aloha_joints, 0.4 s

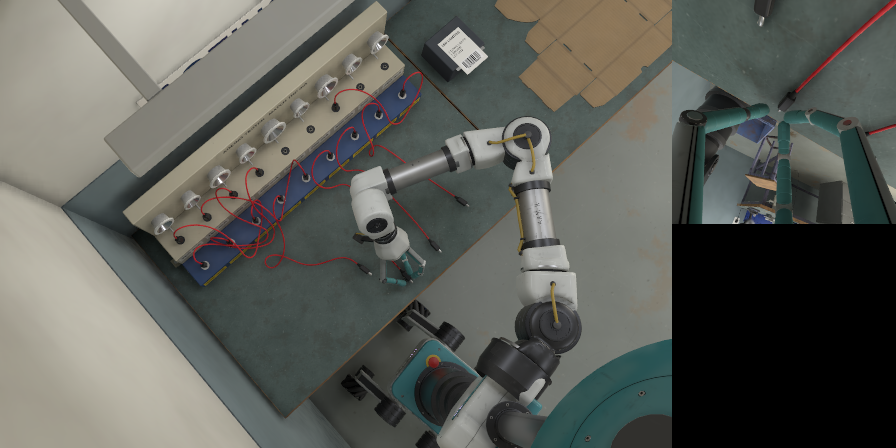R joints 95 52 -98 111 -68 95 -27, 333 -158 34, -53 5 -85, -8 -100 -1, 14, tips 0 -27 200, 6 3 199, -6 3 199. Torso joints 231. Base. Camera 381 68 1525, 12 -13 -98, -76 -64 0
[1.661, 0.913, -1.718, 1.942, -1.186, 1.654, -0.476, 0.08, 0.000, -0.027, 0.200, 0.006, 0.003, 0.199, -0.006, 0.003, 0.199, 0.231, 0.000, 0.000, 0.000]

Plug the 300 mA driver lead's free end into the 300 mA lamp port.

[1.648, 0.912, -1.724, 1.916, -1.202, 1.651, -0.501, 0.08, 0.000, -0.026, 0.199, 0.005, 0.003, 0.199, -0.006, 0.004, 0.199, 0.231, 0.000, 0.000, 0.000]
